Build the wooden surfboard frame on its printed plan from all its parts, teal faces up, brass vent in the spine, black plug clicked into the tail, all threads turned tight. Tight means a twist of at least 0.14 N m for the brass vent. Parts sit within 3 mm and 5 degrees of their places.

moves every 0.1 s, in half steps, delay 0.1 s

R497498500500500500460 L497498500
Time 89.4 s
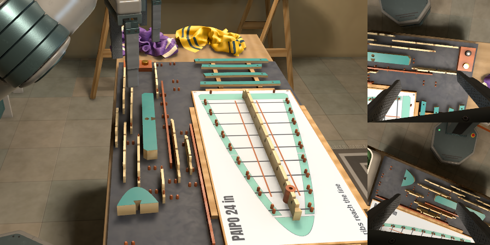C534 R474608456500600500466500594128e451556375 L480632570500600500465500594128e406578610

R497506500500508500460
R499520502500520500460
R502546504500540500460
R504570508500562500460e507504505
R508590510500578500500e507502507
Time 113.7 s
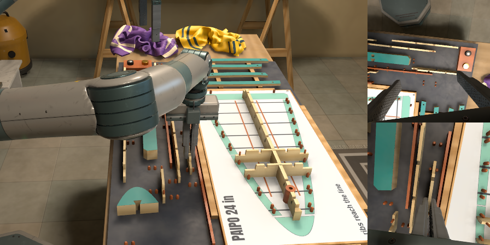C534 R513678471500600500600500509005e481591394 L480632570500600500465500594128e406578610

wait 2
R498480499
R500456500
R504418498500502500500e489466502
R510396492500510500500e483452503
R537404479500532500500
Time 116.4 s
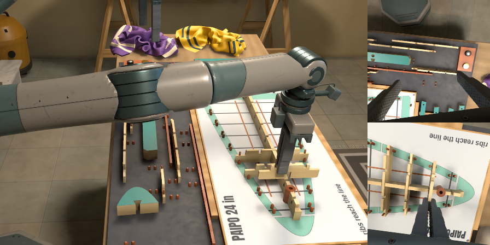C534 R567662441500600500510500400005e486596412 L480632570500600500465500594128e406578610

R496520502
R494534501
R496538499501500498500
R496536499
R497530500
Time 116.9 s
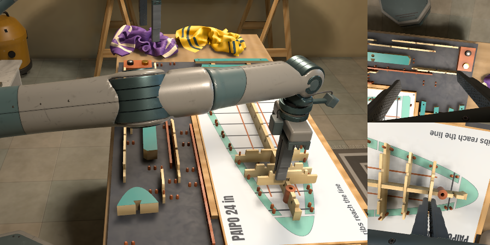C534 R567668441500600500510500400005e486598411 L480632570500600500465500594128e406578610

R497528500
R497528500
R496522499
R496514499500500500510
R496504499500500500508
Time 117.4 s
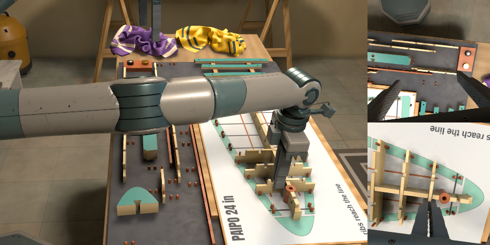C534 R567674441500600500510500400005e486601410 L480632570500600500465500594128e406578610

hold
R497498500
hold
hold
hold
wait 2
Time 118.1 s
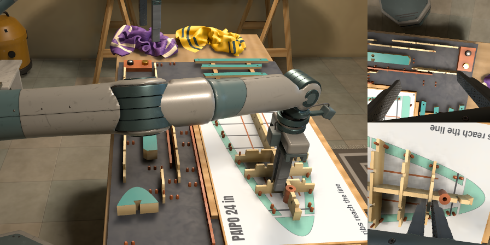C534 R567675441500600500510500400013e487601410 L480632570500600500465500594128e406578610

R496496499
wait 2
R496480499
R491460499500498500500
R470438501500482500500
R442432499500464500500e477442452
R411446498500444500500e467438418
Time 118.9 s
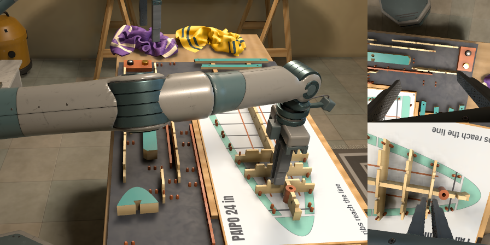C534 R565669441500600500515500401013e486598408 L480632570500600500465500594128e406578610

R386468498500430500500
R369488498499420502500
R359496499500412503517
R354498500500408503500
R349498499500404503500
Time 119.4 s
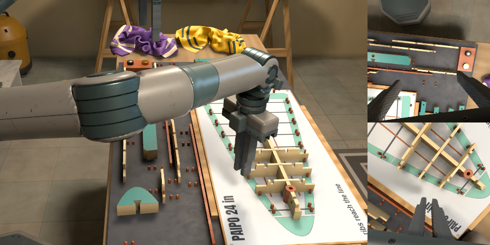C534 R541663440501600499563499422027e477587387 L480632570500600500465500594128e406578610

R348498501500404503500e457500418
R349498499500404503500e459500430
R354500500500408503500
R359506499500410503500
R384514499499426504500
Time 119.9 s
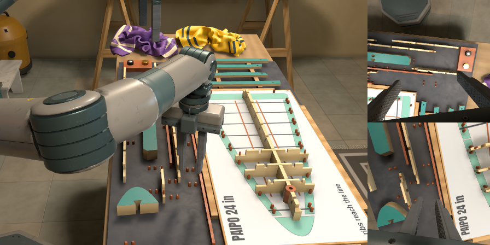C534 R510663440501600500598499480030e467586368 L480632570500600500465500594128e406578610

R417522500499448504500
R453522501499472504500
R477514501500488503500
hold
R494500501500498500500
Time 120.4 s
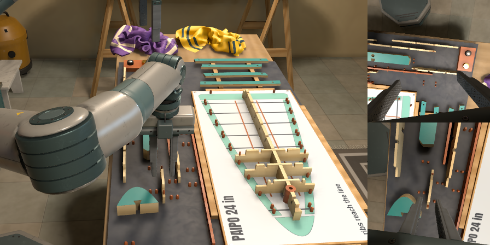C534 R497667440500600500600500509030e464590362 L480632570500600500465500594128e406578610

hold
hold
R500512500500500500488
R500528500
R500542500e510512507
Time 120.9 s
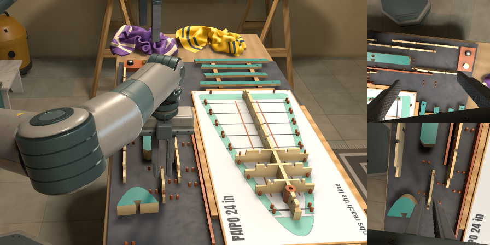C534 R497668440500600500599500510018e464590362 L480632570500600500465500594128e406578610

R500550500
R497548500
R497542500
R497526500
hold
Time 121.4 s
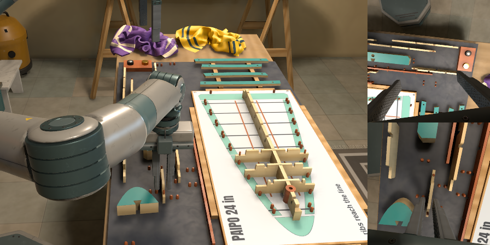C534 R497678440500600500600500510018e466593363 L480632570500600500465500594128e406578610

hold
R497498500498500499482
R497498500
hold
hold
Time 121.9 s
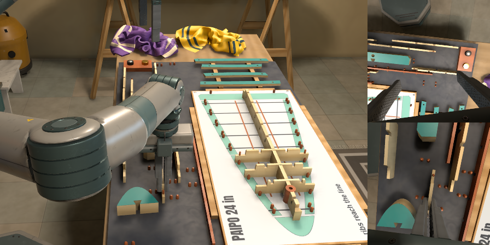C534 R497679440500600499600500510005e466594363 L480632570500600500465500594128e406578610

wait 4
R499500502
hold
hold
R499484502500500500500
R500464500
R500430500
R506406499500504500500e488460504
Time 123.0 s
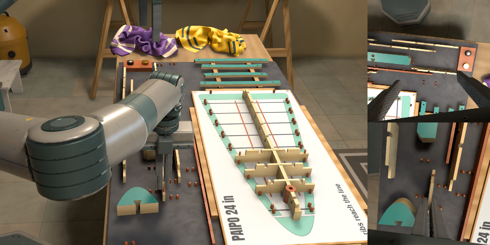C534 R497676440500600500599500510005e466593363 L480632570500600500465500594128e406578610

R532406493500522500500
R565424487500542500500
R594456481500560500500
R611478478498570499500
R614492477498574499500e527490546
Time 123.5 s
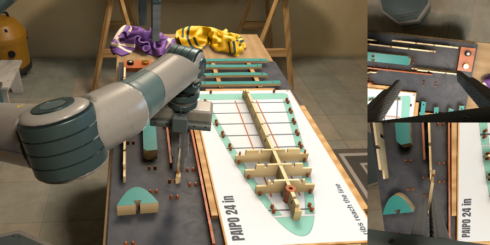C534 R508661438499600500599501486005e464587364 L480632570500600500465500594128e406578610

R617496477500576497500
R617498477500576497500
R616498474500576497500
R618500475498576496500
R617500477498576496500
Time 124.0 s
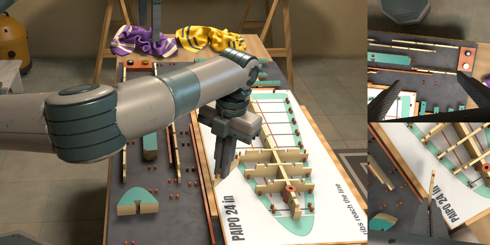C534 R533661433499600501577501436005e470586374 L480632570500600500465500594128e406578610

R617500477498576496500
R615498476500576497500
R608500478500572497500
R599500481497566498500
R581506486497554498500
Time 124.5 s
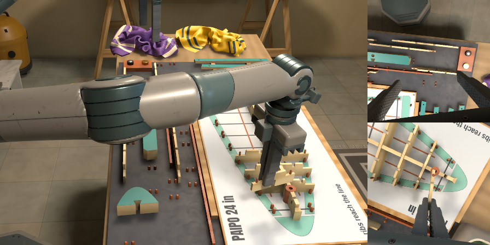C534 R557661428499600501533501406005e479590390 L480632570500600500465500594128e406578610

R560516488497540498500
R535518493500526497500
R516514494
R504504498
hold
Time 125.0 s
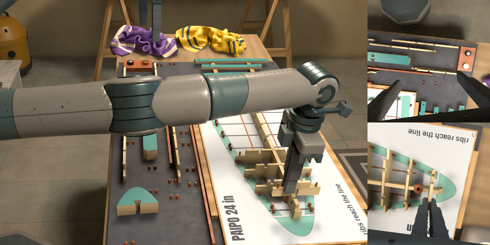C534 R568664426499600501510501400005e485597404 L480632570500600500465500594128e406578610

R497498500498500499500
hold
R496500502
R494508501
R494520501
